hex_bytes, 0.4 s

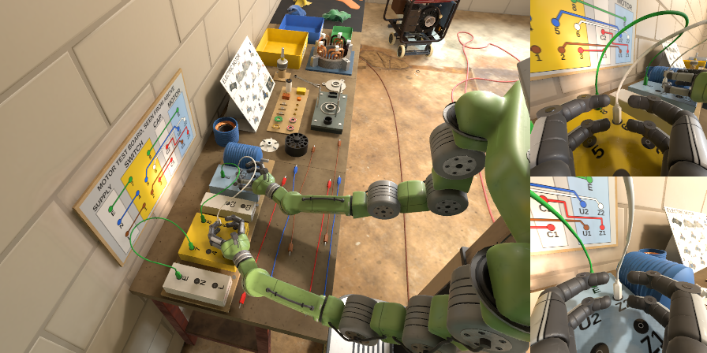R -99 939 834, -72 5 69, 69 -1 72, 21, tips 18 -19 131, 18 19 130, -18 19 130, -18 -19 130. L -162 939 592, -50 5 87, 87 3 50, 21, tips 18 19 130, 18 -19 131, -18 -19 131, -18 19 131. Base. Camera 1042, -1 76 65, 100 1 0

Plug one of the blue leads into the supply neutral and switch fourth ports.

85385D703A907A26F0D3D80080080080080080080080080080080080082983C6F974C67D8AAD5A800800800800800800800800800800800800800800800
